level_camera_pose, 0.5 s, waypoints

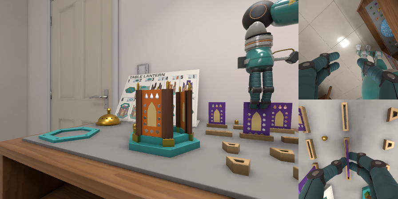R 302 11 367, 3 100 5, -42 6 -90, 0, tips 0 -9 144, 12 6 146, -12 6 146. L -389 -112 -17, 0 100 0, 91 0 42, 35, tips 0 27 145, 12 -25 146, -12 -25 146. Base. Head -25 0. Camera 123, 0 0 100, 100 0 0
R575503342503600505458506410000t500500500i500500500m500500500 L403472246500600500591500542035t500500500i500500500m500500500 B500500500 E500500

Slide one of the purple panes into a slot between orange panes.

R570490345502600505487506401000t500524486i500482491m500482491 L403472246500600500591500542036t500501500i500499500m500499500 E503500
